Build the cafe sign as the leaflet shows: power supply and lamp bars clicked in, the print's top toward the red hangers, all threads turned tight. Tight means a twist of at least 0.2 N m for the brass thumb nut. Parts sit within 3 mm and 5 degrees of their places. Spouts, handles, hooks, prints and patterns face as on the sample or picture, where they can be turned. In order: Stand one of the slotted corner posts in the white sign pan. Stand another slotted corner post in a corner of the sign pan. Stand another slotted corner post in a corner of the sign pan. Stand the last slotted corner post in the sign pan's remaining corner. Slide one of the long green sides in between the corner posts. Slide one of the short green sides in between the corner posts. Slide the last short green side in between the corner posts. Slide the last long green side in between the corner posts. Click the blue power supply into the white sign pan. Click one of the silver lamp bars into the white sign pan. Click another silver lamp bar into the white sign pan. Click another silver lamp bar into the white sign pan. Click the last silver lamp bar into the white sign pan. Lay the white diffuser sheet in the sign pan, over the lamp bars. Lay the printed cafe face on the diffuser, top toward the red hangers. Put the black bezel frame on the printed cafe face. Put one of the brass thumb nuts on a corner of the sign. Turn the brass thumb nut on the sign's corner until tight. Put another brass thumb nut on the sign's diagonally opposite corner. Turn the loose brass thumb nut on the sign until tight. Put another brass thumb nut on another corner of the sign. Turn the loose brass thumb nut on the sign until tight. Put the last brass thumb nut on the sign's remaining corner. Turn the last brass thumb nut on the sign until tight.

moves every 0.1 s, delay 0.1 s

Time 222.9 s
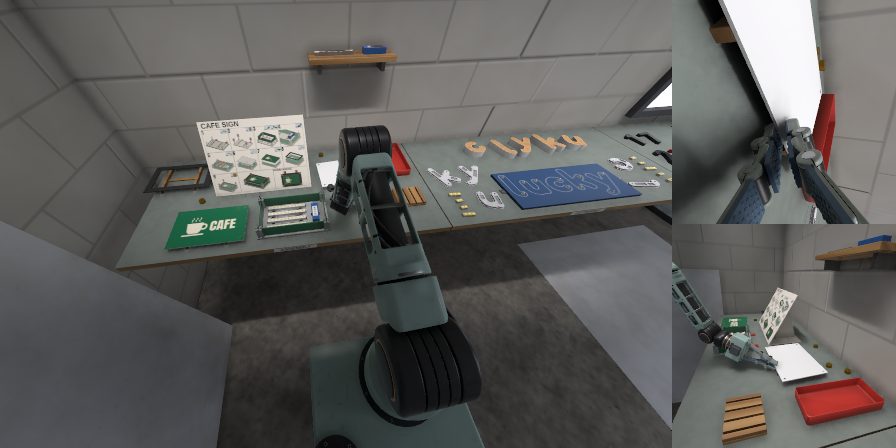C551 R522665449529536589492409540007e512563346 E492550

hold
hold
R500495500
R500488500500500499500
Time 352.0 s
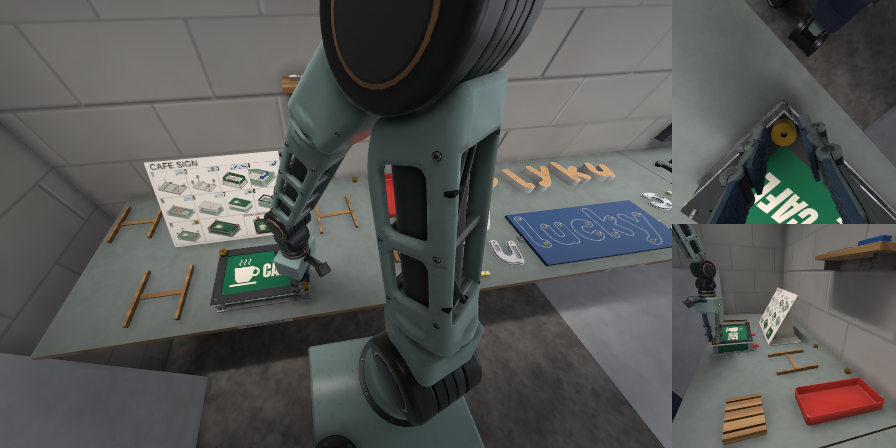C551 R474650318499600500466499406032e511506291 E492550

hold
hold
R500500500500477500500
R500500500500454500500
R500500500500445500500
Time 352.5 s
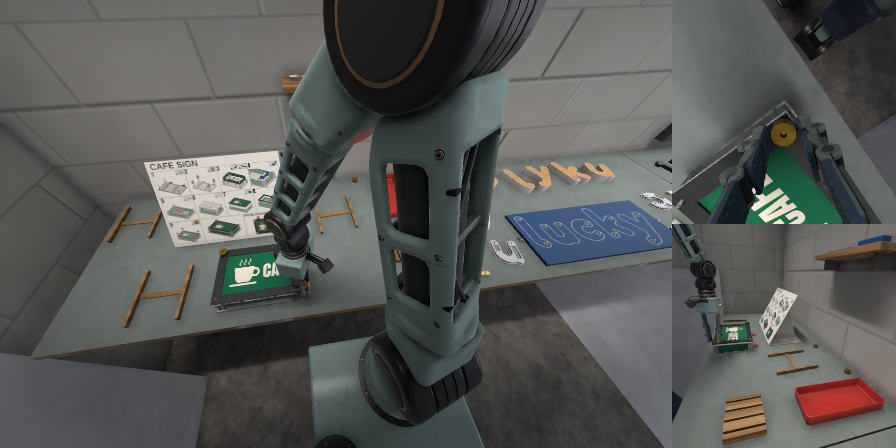C551 R474650318499600500489499401032e512506291 E492550

R500500500500445500500
R500500500500445500500
R500500500500445500500
R500500500500445500500
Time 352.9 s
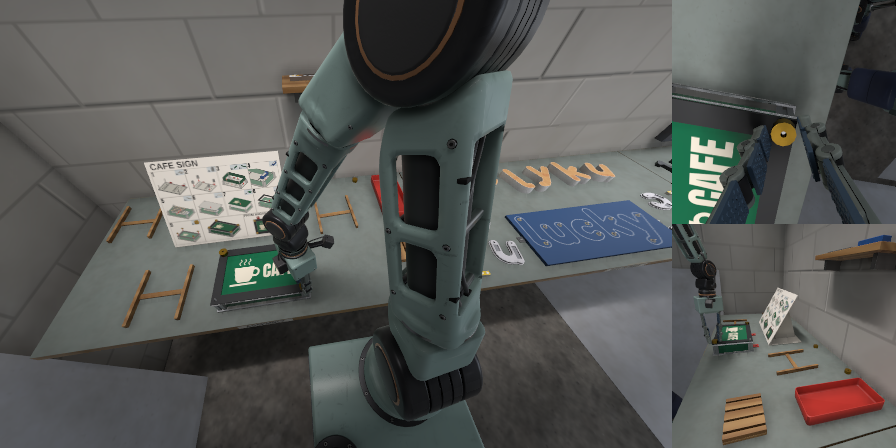C551 R474650318500600500565499424032e514506294 E492550

R499500500500444500500
R499500500500445500500e511503513
R500500500500445500500
R501500500500445500500
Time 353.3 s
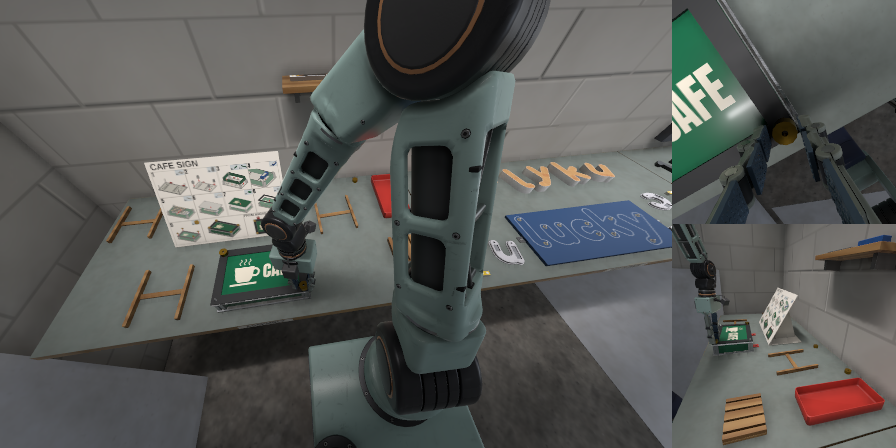C551 R474650318501600500600499496032e518508298 E492550

R500500500500444501500
R500500500500445500500
R500500500500445500500e515508516
R499500500500445500500
